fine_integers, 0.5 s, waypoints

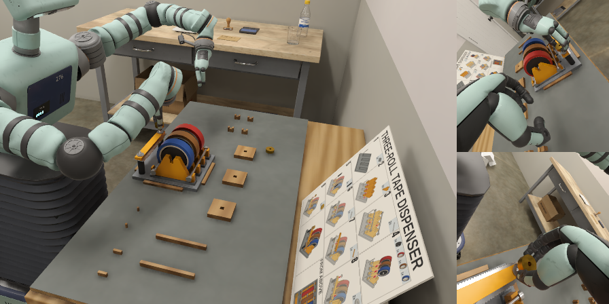R 444 69 112, 0 0 -100, -50 86 0, 20, tips 13 23 104, 20 55 105, 5 55 105. L 511 253 173, 0 0 -100, -32 95 0, 15, tips 14 -20 91, 14 -58 91, 5 -37 62. Base. Camera 853 -788 621, -18 82 -54, 97 25 5
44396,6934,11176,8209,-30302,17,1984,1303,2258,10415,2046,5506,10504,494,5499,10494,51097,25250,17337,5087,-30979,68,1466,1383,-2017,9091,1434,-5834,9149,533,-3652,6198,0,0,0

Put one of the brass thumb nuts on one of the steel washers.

44579,6757,11054,8205,-30304,22,576,1399,3754,9999,1846,4507,10204,544,4691,10226,51095,25241,17344,5308,-30940,4,1507,1393,-1960,9092,1432,-5797,9139,534,-3653,6209,-26,-3,-1
